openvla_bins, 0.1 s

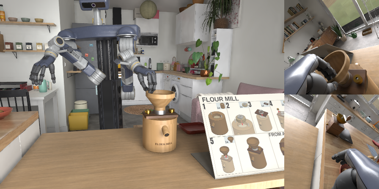R -483 -64 990, -2 99 13, -18 12 -98, 96, tips 15 -12 123, 21 106 124, 4 106 125, -13 107 122, -28 104 102. L 33 -17 934, 22 98 -2, -72 18 67, 1, tips 15 -39 124, 24 -55 126, 7 -55 126, -10 -40 61, -21 -40 55. Base. Camera 401, 0 -99 -17

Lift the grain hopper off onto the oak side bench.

128 128 128 128 128 128 255 128 128 128 128 128 128 128 128 128 128 128 128 128 128 128 128 122 126 128 128 128 0 128 128 128 128 128 128 128 128 128 128 128 127 128 128 127 128 128 128
